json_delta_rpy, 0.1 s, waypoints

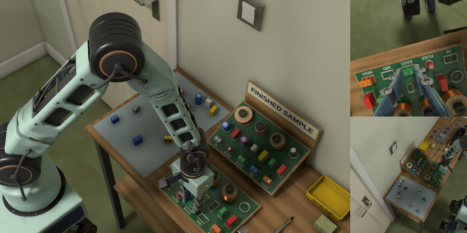R 354 -211 46, 0 0 -100, 1 100 0, 26. Base. Camera -57 -614 1131, 42 48 -77, 74 -67 -1

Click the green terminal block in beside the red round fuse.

{"arm": {"position": {"x": 0.8, "y": -0.7, "z": -0.8}, "rotation": {"roll": -0.2, "pitch": 0.1, "yaw": 0.0}, "grip": 0.22}, "base": {"forward": 0.3, "left": 0.0, "turn_left": 0.0}}
